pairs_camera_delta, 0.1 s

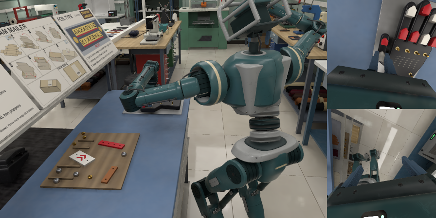R 524 -360 1464, 4 90 43, 90 -22 38, 110. L -72 -29 1452, -6 90 43, 14 -42 90, 16. Base. Camera 646, -5 -90 -43

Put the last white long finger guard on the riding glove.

R: position x=+0 y=+0 z=+0 | L: position x=+0 y=+5 z=+2 rotation rx=+0.1 ry=+0.0 rz=+0.0 grip=-9 | base forward=+0 left=+0 turn_left=+0.0
